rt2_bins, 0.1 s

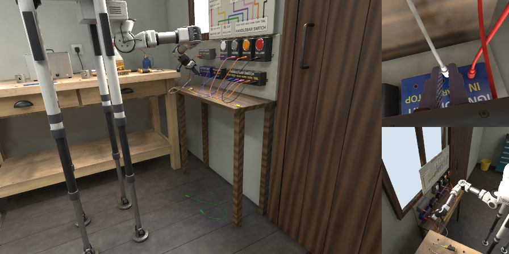R 813 227 861, 69 -3 -72, 5 100 1, 11. Base. Camera -113 -1271 1061, 46 82 -33, 86 -50 -5

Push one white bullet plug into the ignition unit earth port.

0 128 128 128 128 128 128 255 128 128 128
